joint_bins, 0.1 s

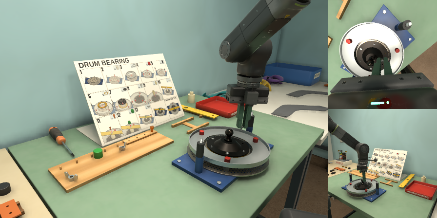R joints 51 27 102 0 50 -158, 257 -351 956, 0 1 -100, -96 -28 0, 8. Torso joints 464. Base. Camera 320 348 1239, 24 -91 -34, -96 -27 2

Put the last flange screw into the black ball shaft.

129 132 130 129 122 124 1 128 128 128 128
